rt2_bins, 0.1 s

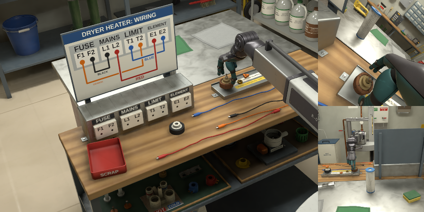R 811 -16 73, 0 0 -100, 100 1 0, 74, tips 15 3 122, 24 92 122, 6 91 123, -8 31 78, -18 33 70. Base. Camera -478 804 1000, 77 -30 -57, -42 -90 -9

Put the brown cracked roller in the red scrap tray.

0 128 128 124 128 128 128 72 128 129 128 128 126 128 128 126 128 128 128 128 128 128 128 128 128 128
